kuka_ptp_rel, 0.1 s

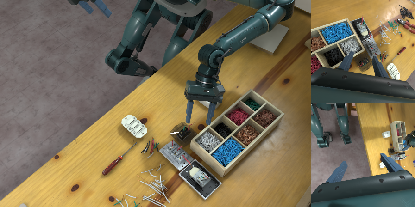R joints 111 6 -85 68 -45 90 -115, 407 97 1044, -34 40 -85, 1 91 42, 100. L joints 45 104 -49 112 73 -59 66, 417 551 877, 49 27 -83, 68 -71 17, 56. Torso joints 255. Camera 946 862 1835, -41 -39 -82, -68 73 0

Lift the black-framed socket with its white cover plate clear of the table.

R: PTP_REL {A1 -1.00, A2 0.37, A3 0.56, A4 0.23, A5 0.60, A6 -0.90, A7 0.01}
L: PTP_REL {A1 -0.02, A2 -4.07, A3 1.77, A4 -3.33, A5 -2.16, A6 -4.16, A7 1.83}
